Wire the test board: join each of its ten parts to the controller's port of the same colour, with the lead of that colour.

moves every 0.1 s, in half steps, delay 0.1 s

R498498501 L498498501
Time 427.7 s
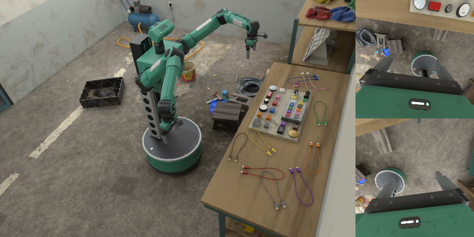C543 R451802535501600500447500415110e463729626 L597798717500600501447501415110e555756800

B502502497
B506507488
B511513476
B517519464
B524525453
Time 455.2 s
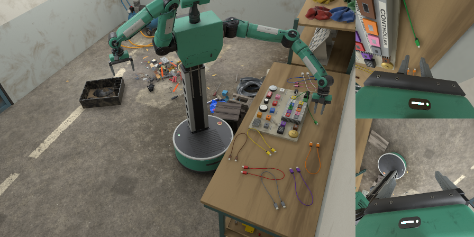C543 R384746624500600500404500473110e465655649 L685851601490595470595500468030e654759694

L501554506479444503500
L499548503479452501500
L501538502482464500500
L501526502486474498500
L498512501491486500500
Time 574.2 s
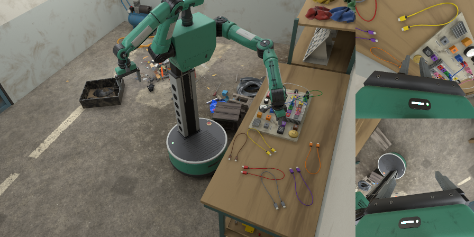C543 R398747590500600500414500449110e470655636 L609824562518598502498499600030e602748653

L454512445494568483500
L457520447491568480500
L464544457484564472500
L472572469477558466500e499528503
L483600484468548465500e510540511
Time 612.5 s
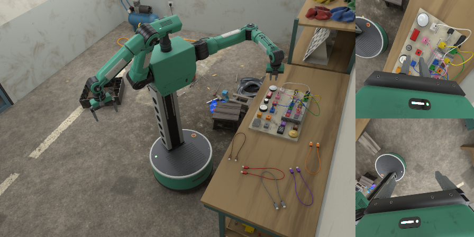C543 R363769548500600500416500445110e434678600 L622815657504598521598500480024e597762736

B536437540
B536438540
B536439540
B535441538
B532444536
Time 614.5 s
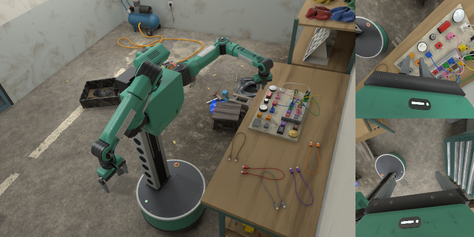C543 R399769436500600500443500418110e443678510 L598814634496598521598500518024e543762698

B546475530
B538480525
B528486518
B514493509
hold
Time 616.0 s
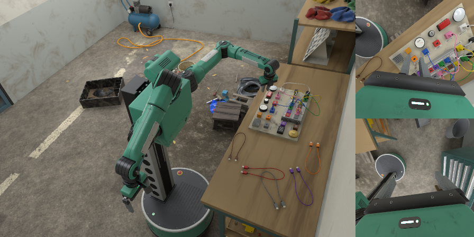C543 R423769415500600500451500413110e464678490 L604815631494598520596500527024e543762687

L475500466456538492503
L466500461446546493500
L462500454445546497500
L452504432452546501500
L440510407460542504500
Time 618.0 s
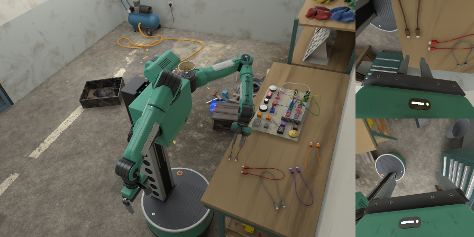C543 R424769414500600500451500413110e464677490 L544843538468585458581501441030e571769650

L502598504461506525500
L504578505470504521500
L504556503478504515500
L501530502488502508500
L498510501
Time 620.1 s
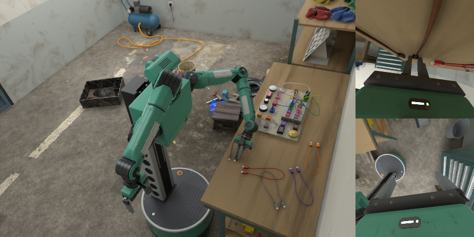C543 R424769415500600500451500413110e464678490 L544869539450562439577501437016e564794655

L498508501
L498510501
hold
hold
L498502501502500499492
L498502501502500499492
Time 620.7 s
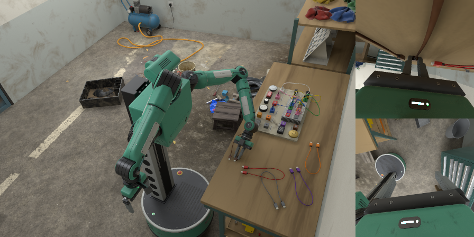C543 R424769415500600500451500413110e464678490 L544870539450561439577500436016e564795655

L498502501500500500492
hold
hold
hold
L498494501502500499500
L498486501504502498500
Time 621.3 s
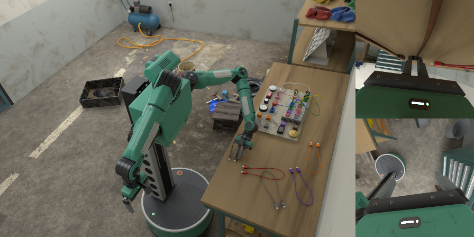C543 R423769415500600500451500413110e464678490 L544870539449561439577500436015e564795655

L499468498505504496500
L499450498507508492500e514464493
L499428498512514488500e522446485
L501412497517522485500e529432473
L505398496523528478500e532428460
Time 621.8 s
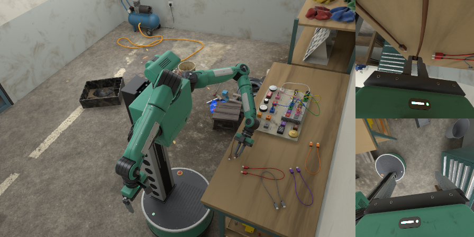C543 R424769415500600500451500413110e464678490 L544860538450568446573500432015e566787654

L506388495526534470500e533420449
L508380494527540463500e533412435
Re502502499 L510378493527542458500e531406425
L513378494526544457500e523404423
L516378492522544454500e514400427
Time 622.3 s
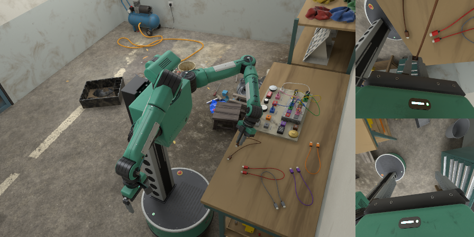C543 R424769415500600500451500413110e464678490 L547831537461589478549500413015e574765641

L521386492517544452500e504404434
L524388491513544452500e495410443
L531392490509544449500e489416454
L535398490505544449500e484422470
L540402487500544449500
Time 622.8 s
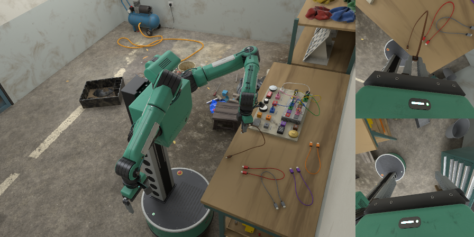C543 R423769414500600500451500413110e464678490 L554801534500600500510500400015e575740625

L545404487496544451500
L547406487492542451500
L547408487489542450500
L540418487488538457500
L535436490486530467500e487490537
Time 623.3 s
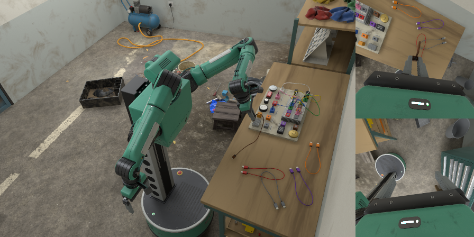C543 R423769414500600500451500413110e464678490 L566776530542590487470500405015e570727627

L529472495488522475500
L523510502491516482500
L517556512496510491500
L516588524
L526600536e509558542
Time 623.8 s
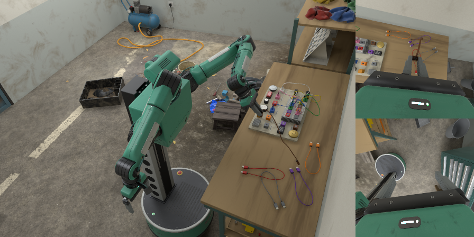C543 R423769414500600500451500413110e464678490 L574773530555578470452501412015e569730636

L543594548e501560557
L561572564e488558577
L577550574e476552589
L586534579e468544586
L588528578e465542581
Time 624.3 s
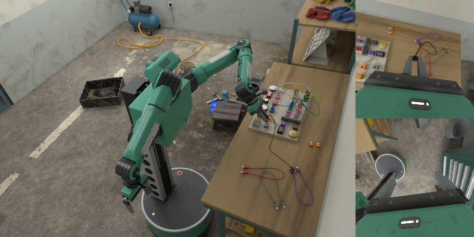C543 R424769415500600500451500413110e464678490 L588794543555578469451500413015e567745653

L590526577499500498500e464534568
L592526576e466532558
L590526577e468524549
L590526577
L590524577
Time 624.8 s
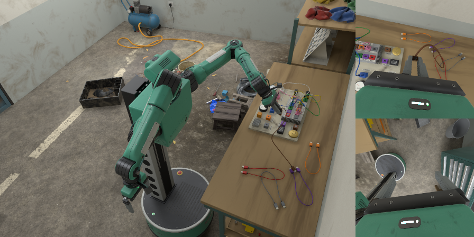C543 R424769415500600500451500413110e464678490 L612803564555577469451500413015e558754671

L590526577
L587532576
L583540571
L570562559e502510499
L553586546
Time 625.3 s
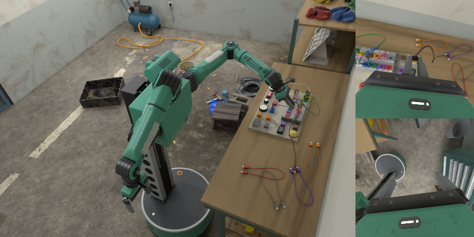C543 R424769415500600500451500413110e464678490 L637812584555577469451500413015e553759677

L530602526
L511612510
L501608502
L496594500e521518479
L495572498
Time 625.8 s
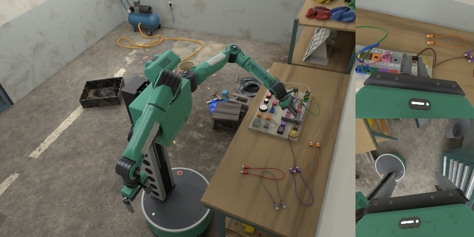C543 R424769415500600500451500413110e464678490 L645839591555577469451500413015e556765674

L495550498
L496526500
hold
hold
hold
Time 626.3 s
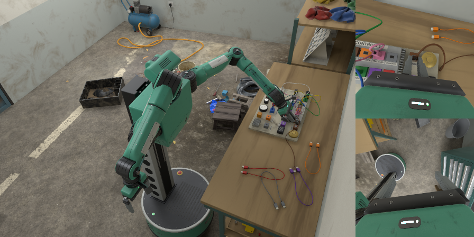C543 R424769415500600500451500413110e464678490 L645851591555577469451500413015e558768671

L497498499
L497500499
L497514499
L501526497
L508522494
L515508490
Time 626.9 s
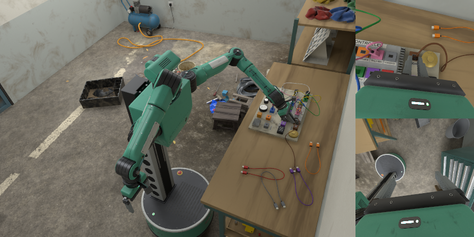C543 R424769415500600500451500413110e464678490 L645854591555577469451500413015e559769670

L513498489
L510496493
hold
L499500498
L497506499
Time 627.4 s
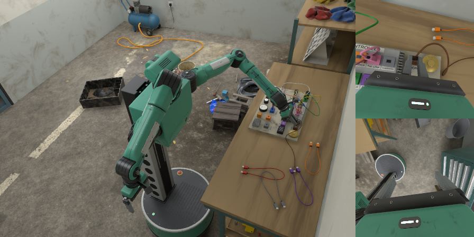C543 R424769415500600500451500413110e464678490 L648856589555577469451500413015e561769667

L497512499
L497510499
hold
hold
L497510499
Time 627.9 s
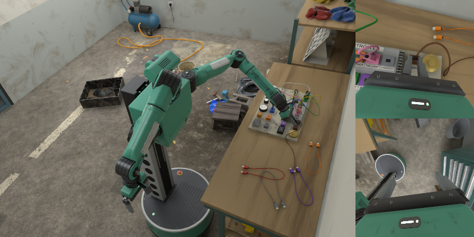C543 R423769415500600500451500413110e464678490 L648857589556577469451500413015e561770667

L497516499
L497522499
L497526499
L497520499
hold
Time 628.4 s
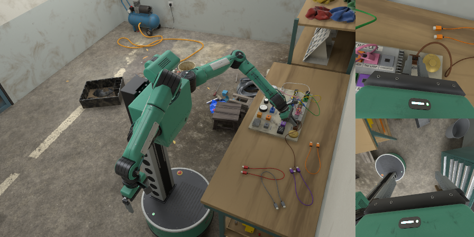C543 R423769415500600500451500413110e464678490 L648859589556577469451501413015e562771666

hold
L497510499
L497500499502500504510e503492496
L497498499501500502509e503490496
hold
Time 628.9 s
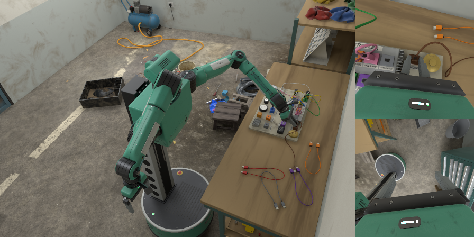C543 R424769415500600500451500413110e464678490 L648859589556577469451501413025e562771666

hold
hold
L496494500
L494492501
L489484505
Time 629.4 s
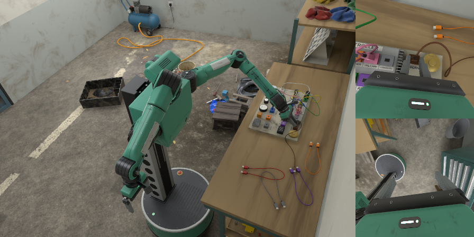C543 R424769415500600500451500413110e464678490 L648859589556577469451501413024e562770666

L480468509
L475440512
L473414513502498504500
L480388509509488518500
L487374500516478532500e512452483
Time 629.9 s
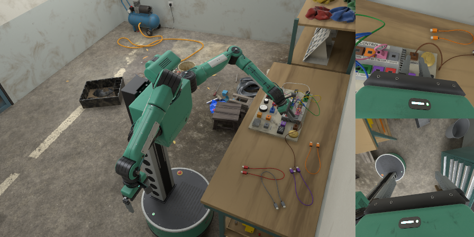C543 R424769415500600500451500413110e464678490 L643844593554579471453500412024e557767673

L488380479517468545500e541444443
L486402456517458550500e556444413
L480440421513448547500e567454384
L473476393508442540497e567468366
L470498377502438537500e561484358
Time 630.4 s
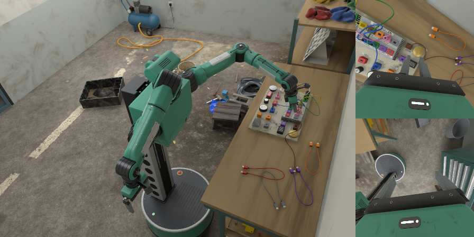C543 R424769415500600500451500413110e464678490 L640821581525597497488500401024e566754659

L471504374498438534500e546498365
L472506372493438532500e538508367
L472508372490438529500e526516379
L473508373487438528500e519524387
L474508375482438528497e511528402
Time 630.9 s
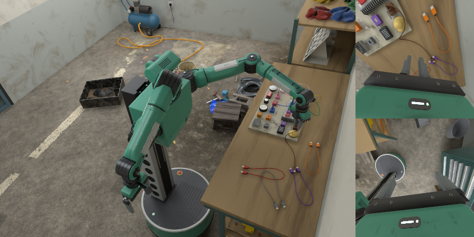C543 R424769414500600500451500413110e464678490 L633823548496600499544501410021e577753624

L475514379477440526500
L476522385474442525500
L481552405466446527500
L486582429459454526500
L496608464455466526500e494602516
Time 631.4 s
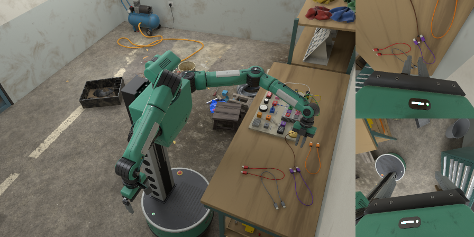C543 R423769414500600500451500413110e464677490 L627832518478592469583501445018e579764606

L501618488455476522500e491610518
L502612504459482517500e485608516
L501596506465486515500
L501572506471490509500
L497554504480494505500
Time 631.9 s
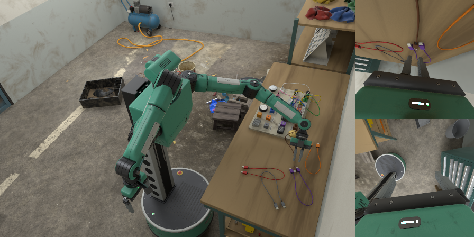C543 R424769415500600500451500413110e464678490 L626860515471570435592502461018e576790610

L498528501490496503500
hold
hold
hold
hold
L495500504500490500500
